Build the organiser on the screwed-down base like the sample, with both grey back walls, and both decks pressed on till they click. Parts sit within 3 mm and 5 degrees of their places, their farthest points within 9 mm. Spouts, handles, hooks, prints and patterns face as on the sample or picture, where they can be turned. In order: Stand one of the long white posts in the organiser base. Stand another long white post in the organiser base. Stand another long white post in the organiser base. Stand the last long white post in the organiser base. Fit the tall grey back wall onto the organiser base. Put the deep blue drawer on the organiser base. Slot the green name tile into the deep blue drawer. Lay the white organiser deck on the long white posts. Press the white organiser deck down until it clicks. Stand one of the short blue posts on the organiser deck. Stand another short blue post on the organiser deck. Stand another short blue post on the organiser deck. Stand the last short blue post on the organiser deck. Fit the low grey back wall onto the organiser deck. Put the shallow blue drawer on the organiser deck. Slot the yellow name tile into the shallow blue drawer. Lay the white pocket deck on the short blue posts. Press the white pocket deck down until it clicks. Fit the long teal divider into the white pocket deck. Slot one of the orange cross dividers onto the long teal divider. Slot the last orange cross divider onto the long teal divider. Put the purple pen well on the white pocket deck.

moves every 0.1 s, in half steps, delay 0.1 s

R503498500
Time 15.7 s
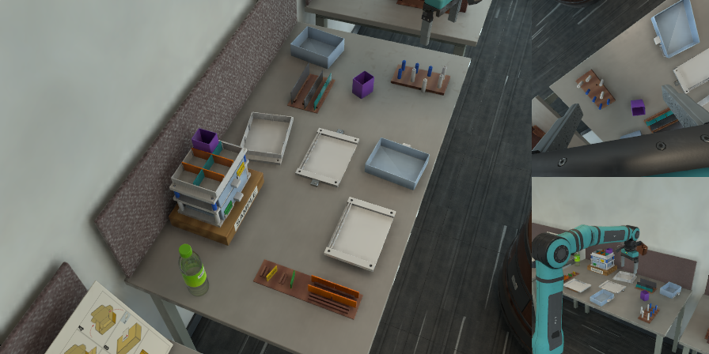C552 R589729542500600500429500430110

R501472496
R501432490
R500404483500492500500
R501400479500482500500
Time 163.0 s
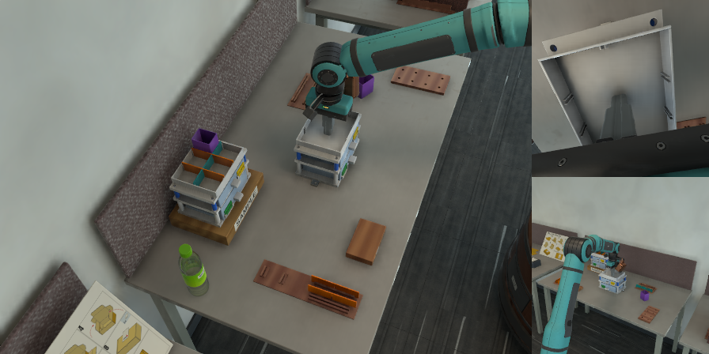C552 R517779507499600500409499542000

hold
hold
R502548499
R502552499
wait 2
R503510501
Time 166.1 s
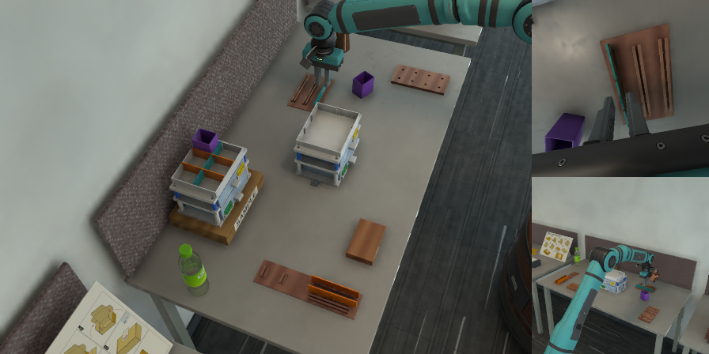C552 R518796570500600500409500542017

R502538499
R502522499
hold
hold
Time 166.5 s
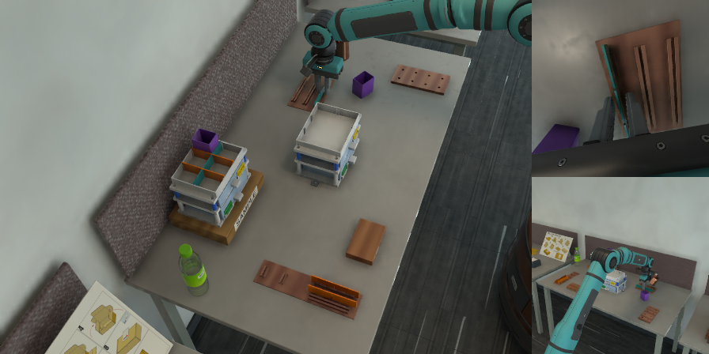C552 R518802570500600499409500542017

hold
R502496499500500500483
hold
hold
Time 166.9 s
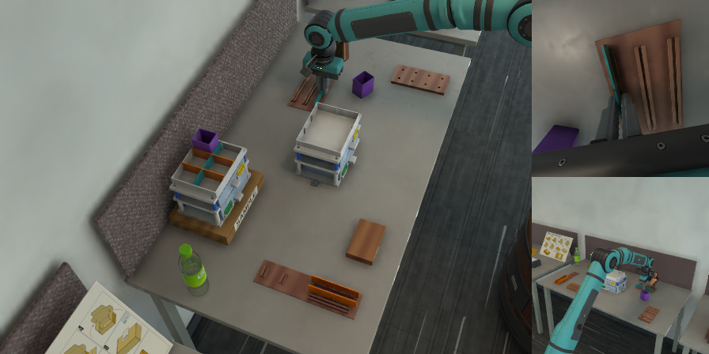C552 R518802570500600499409500542001

hold
R503482501
R503456501
R498426492
R490400474
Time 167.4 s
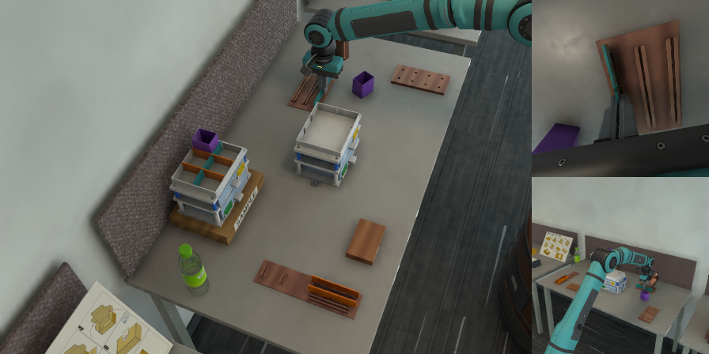C552 R518798570500600499409500542001

R479392450
R470398426
R465408410
R462414399
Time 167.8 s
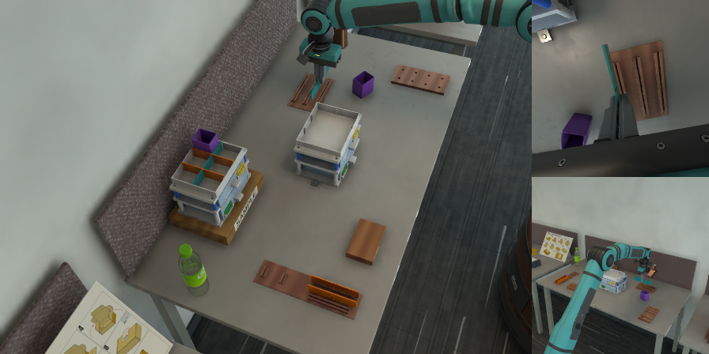C552 R514782561500600500409500542001

R470422393
R480428386
R492436378
R502442376
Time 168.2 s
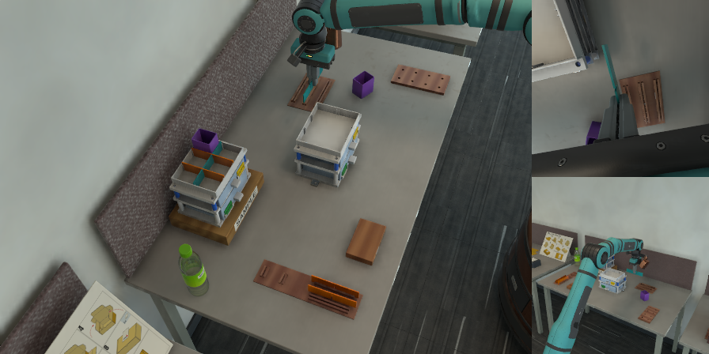C552 R509770544500600500409500542001

R512458373
R527478373
R540498373
R548512374
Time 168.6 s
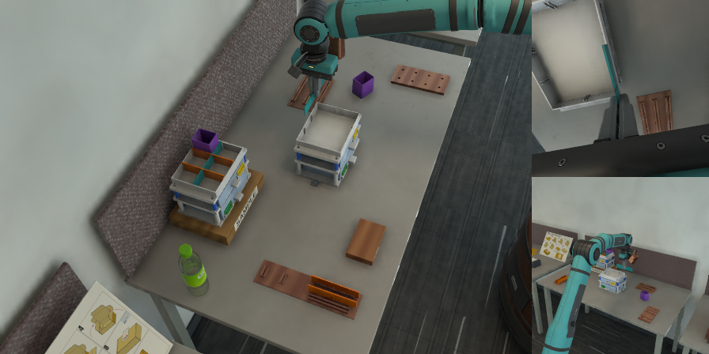C552 R511764523500600500409500542001

R544516396500500500500
R530510436
hold
hold
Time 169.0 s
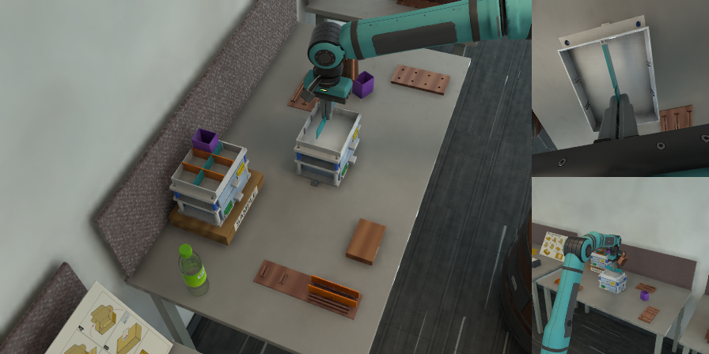C552 R517766507500600500409500542001

hold
hold
R503506497493500503500
R504514494489500505500
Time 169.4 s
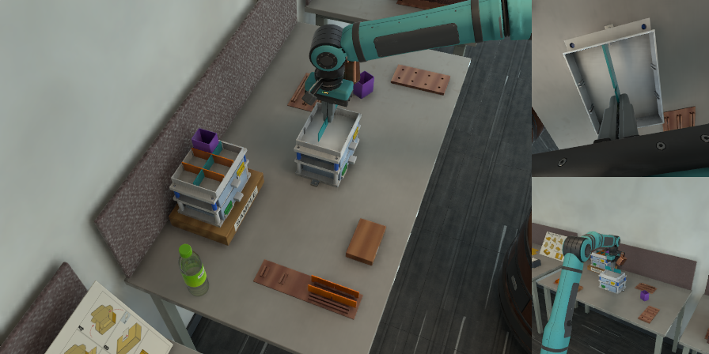C552 R518767507500600499409500542001

R503516497489500505500
R504512498
R501508502
R499506503
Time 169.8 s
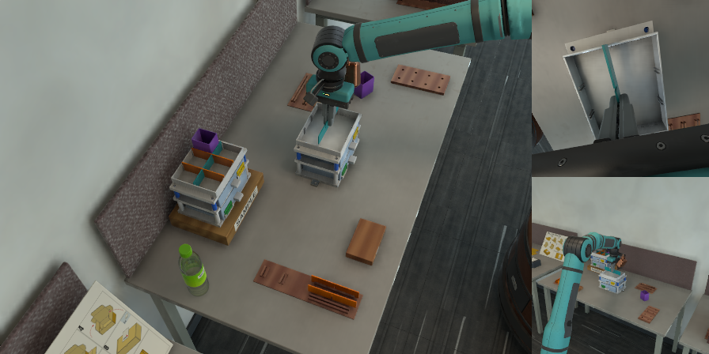C552 R518770506498600494409500542001

R497504503
R497500503
R500500504
R502500505501498502500
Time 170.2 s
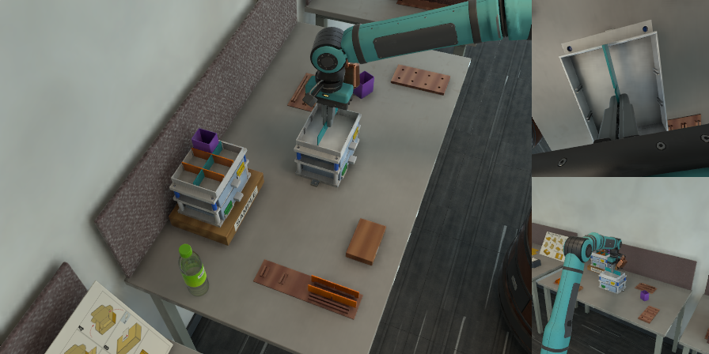C552 R517770507498600494410501543001

R504502505504498500500
R504504500506498499500
R504504498506498499500
R505502496
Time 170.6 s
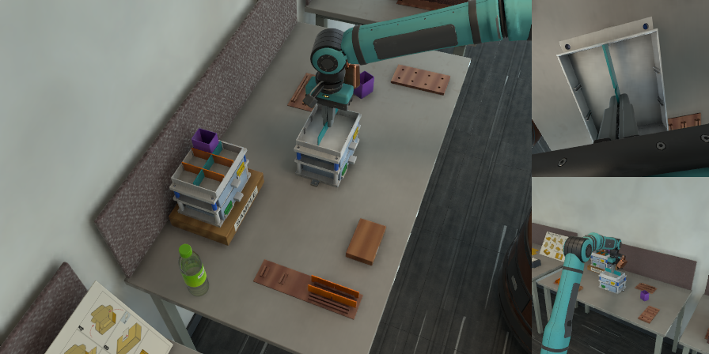C552 R517771507499600497409500542001

R506500495
R509500496502500499500
R505502498
R504506498504500498500
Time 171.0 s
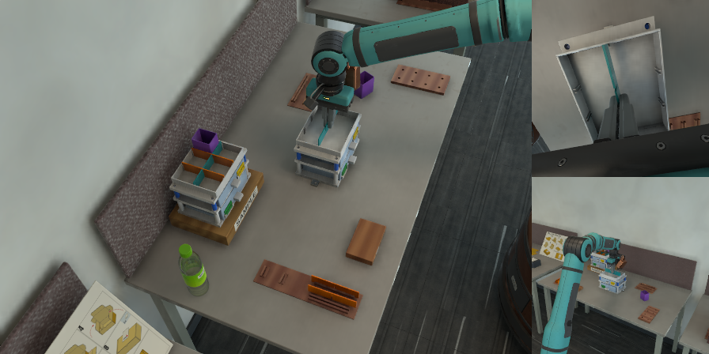C552 R518772507498600498409499542001

R502506499
hold
R502500499501500497500
hold
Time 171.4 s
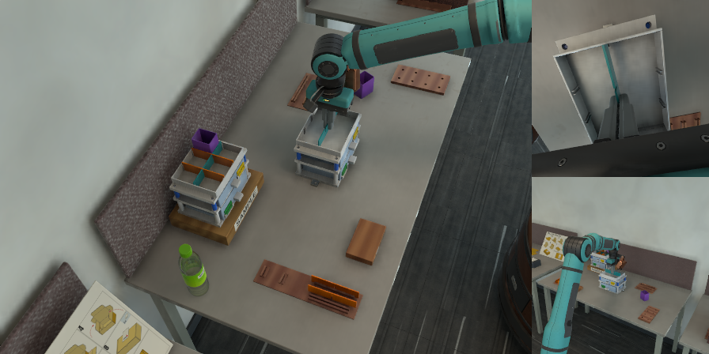C552 R518773507499600499409499542001

hold
hold
R502510499
R500522500
R500522500
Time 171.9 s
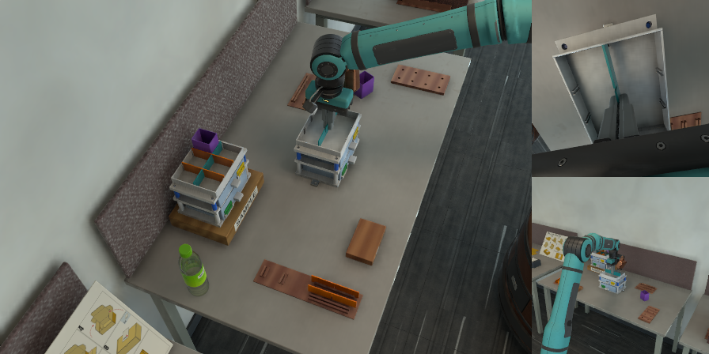C552 R518774507500600500409500542001

R500512500
hold
hold
R502500499500500500516
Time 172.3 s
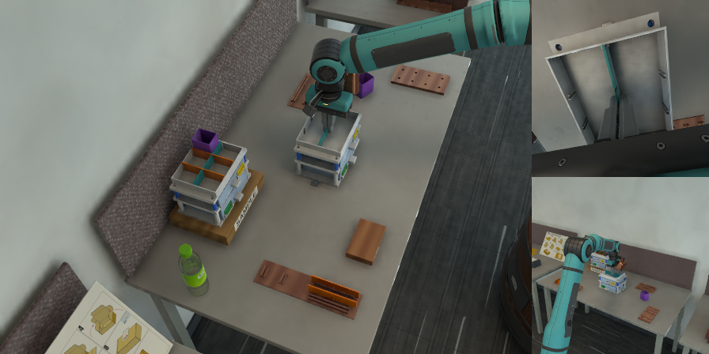C552 R517776507500600500409500542001

hold
hold
hold
R504470498
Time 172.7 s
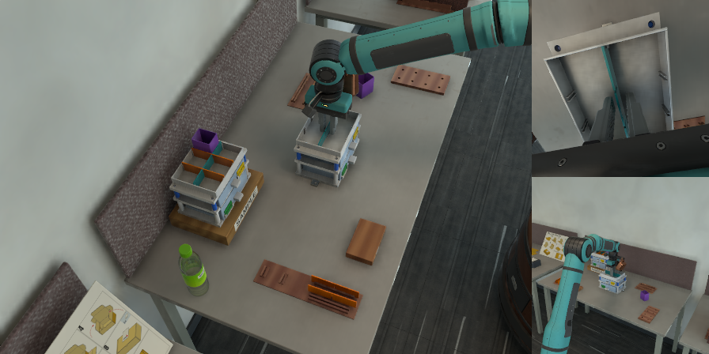C552 R517777506500600500409500542017

R502426495
R503400477500492500500
R502406451500478500500
R502438422500464500500
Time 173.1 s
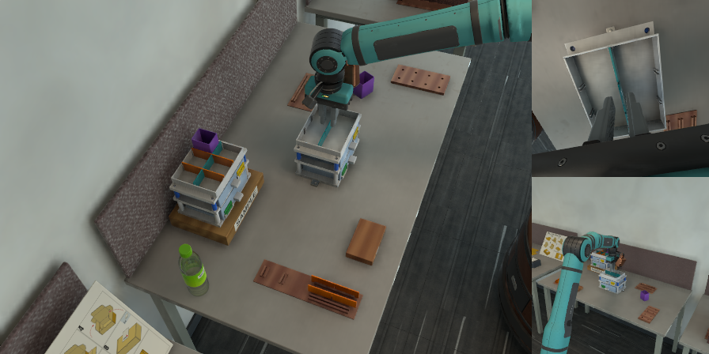C552 R517765503500600500408500538017

R501464402500456500500
R504482391500452500500
R503496385500450500500
R503508383498450500495
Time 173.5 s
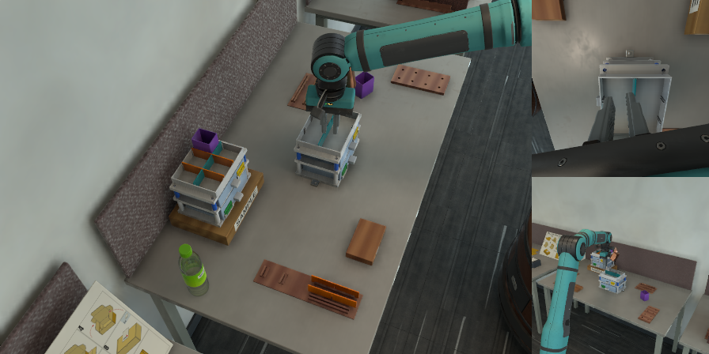C552 R517761486500600500401500513017

R503516385498450500500
R503520384498450500500
R504524384500450500500
R504528382500450502500
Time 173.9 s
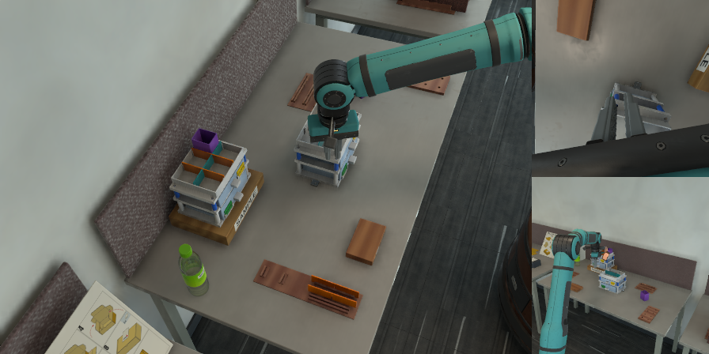C552 R517764467500600500401500484012

R503534383500450502500
R503536384500450500500
R503538384500450500500
R503540383498450499500
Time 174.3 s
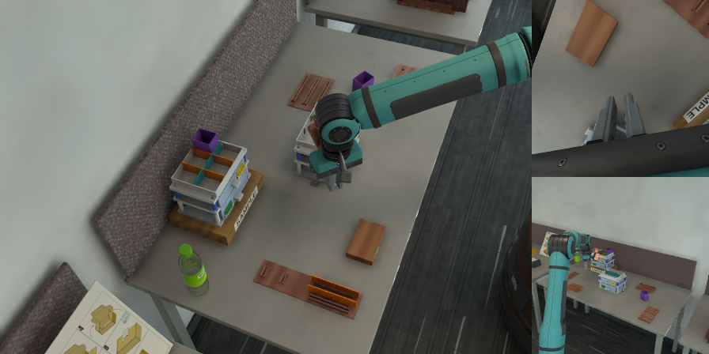C552 R517770448500600500410500457012

R503542384497450501500
R504544385497450501500
R504546384499450502500
R503548383500450500500
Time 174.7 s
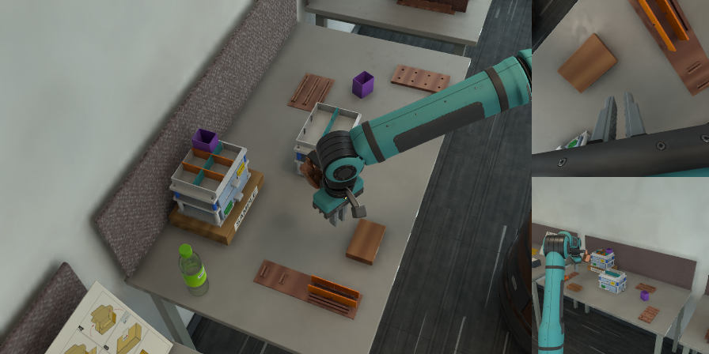C552 R518778429500600500426500433012

R503550384500450500500
R502552383500450500500
R503556384498450501500
R503546403498460501500
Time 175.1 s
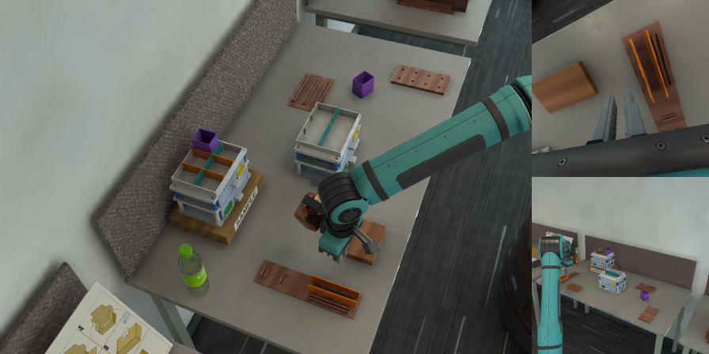C552 R518787409500600500448501414012

R503526440498474501500
hold
hold
hold
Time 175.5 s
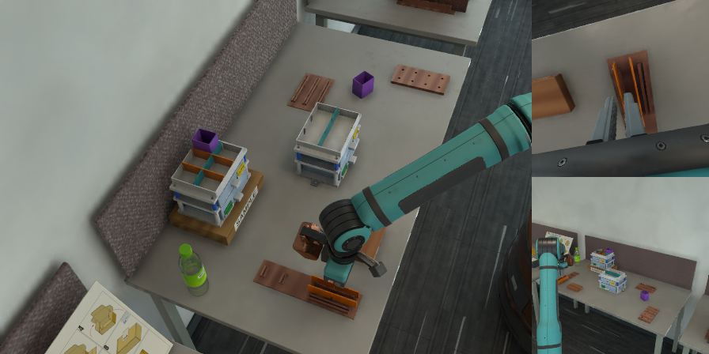C552 R518791402500600500458500409012

R502498499
hold
hold
R504516500
R504534500500502500500
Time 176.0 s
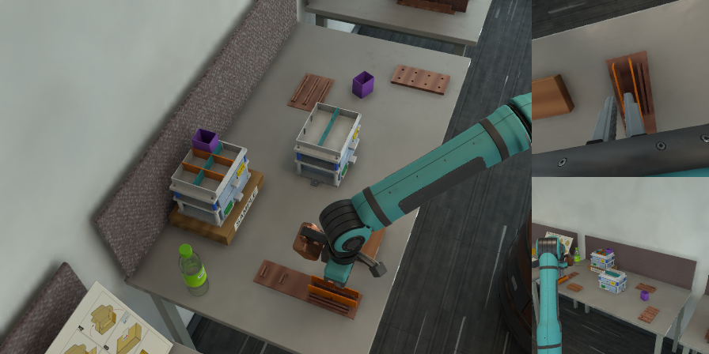C552 R518792402500600500458500409012

R504550500
R502554499
R502540499
R503524501
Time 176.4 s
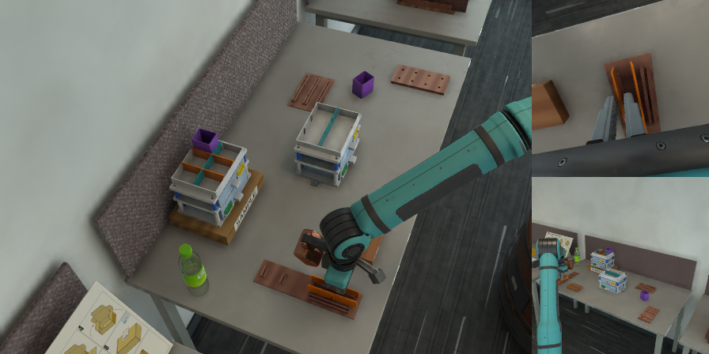C552 R518800402500600500458500409012

R503508501
hold
hold
R502496499500500500488
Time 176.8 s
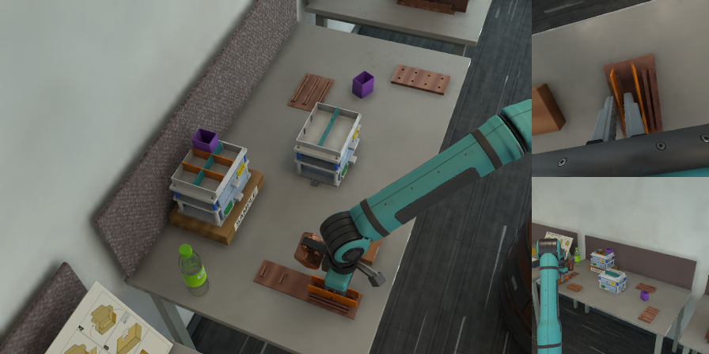C552 R518802402500600500458500409012

hold
hold
hold
R503482501
R503456501
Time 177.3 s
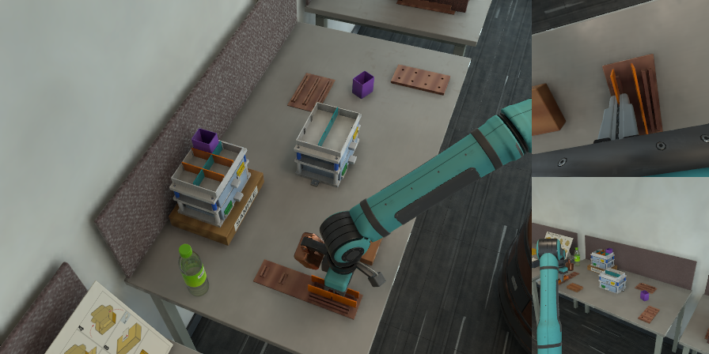C552 R518802402500600500458500409001

R503424512
R504400531
R504396562
R506406594
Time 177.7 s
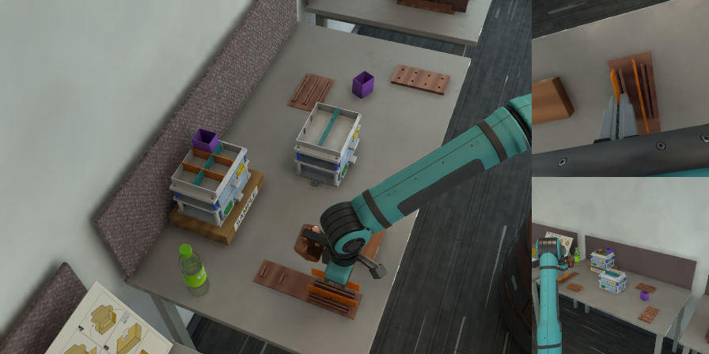C552 R518790405500600500458500409001

R507424616
R509436628
R509442633
R509444635
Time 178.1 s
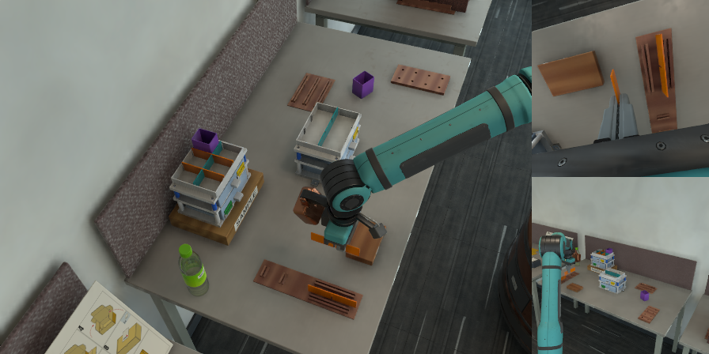C552 R519778423500600499458499409001

R510446636
R510450636
R511452638
R511454638
